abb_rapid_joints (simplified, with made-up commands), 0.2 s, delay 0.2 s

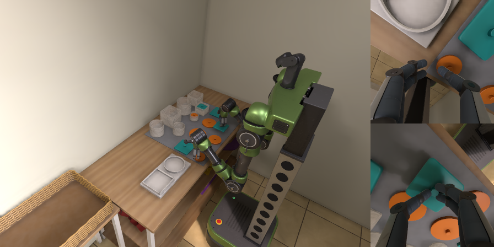R joints -5 -4 135 -30 -101 -143, 426 -241 863, 0 1 -100, -71 70 0, 7, tips 0 -10 145, 12 14 146, -12 14 146. L joints 3 -4 139 37 -110 138, 393 175 886, -1 0 -100, 50 -86 0, 21, tips 0 19 145, 12 -18 147, -12 -18 146. Torso joints 529. Base. Camera -119 1135 2009, 42 -66 -63, -82 -57 5
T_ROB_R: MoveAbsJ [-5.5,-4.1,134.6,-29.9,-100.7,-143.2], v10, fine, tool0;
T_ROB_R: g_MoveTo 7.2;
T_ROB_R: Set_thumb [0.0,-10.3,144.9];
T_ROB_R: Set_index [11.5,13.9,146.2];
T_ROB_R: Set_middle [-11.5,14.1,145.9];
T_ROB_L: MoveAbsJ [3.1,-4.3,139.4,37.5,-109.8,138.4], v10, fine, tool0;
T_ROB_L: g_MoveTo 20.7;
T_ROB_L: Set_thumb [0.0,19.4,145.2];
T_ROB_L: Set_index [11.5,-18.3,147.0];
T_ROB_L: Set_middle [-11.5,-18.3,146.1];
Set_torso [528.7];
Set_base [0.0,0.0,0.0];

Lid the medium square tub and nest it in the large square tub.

T_ROB_R: MoveAbsJ [1.1,13.8,120.9,-26.7,-102.0,-149.6], v400, fine, tool0;
T_ROB_R: g_MoveTo 0.0;
T_ROB_R: Set_thumb [0.0,-0.5,140.9];
T_ROB_R: Set_index [11.5,4.9,143.2];
T_ROB_R: Set_middle [-11.5,7.8,143.7];
T_ROB_L: MoveAbsJ [3.2,-4.4,139.5,37.5,-109.8,138.4], v10, fine, tool0;
T_ROB_L: g_MoveTo 20.2;
T_ROB_L: Set_thumb [0.0,18.7,145.5];
T_ROB_L: Set_index [11.5,-18.2,147.1];
T_ROB_L: Set_middle [-11.5,-17.9,146.1];
Set_base [0.0,-0.1,0.0];
